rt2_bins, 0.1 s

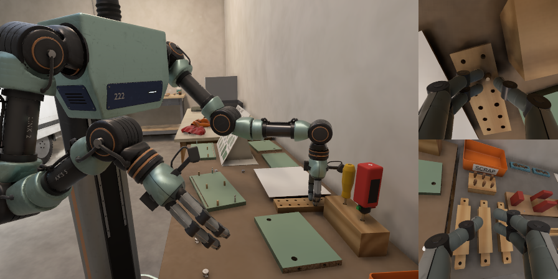R 483 -240 205, 73 12 -67, 44 -83 33, 14, tips 0 -16 145, 12 15 146, -12 15 147. L 612 263 39, 0 0 -100, 15 -99 0, 13, tips 0 16 146, 12 -14 146, -12 -15 147. Base. Camera 640 -557 458, -44 86 -25, 89 45 -4

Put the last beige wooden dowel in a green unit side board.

0 128 128 128 128 128 128 226 128 128 128 128 128 128 128 128 128 128 128 128 128 128 128 228 128 128 128 128 128 128 128 128 128 128 128 128
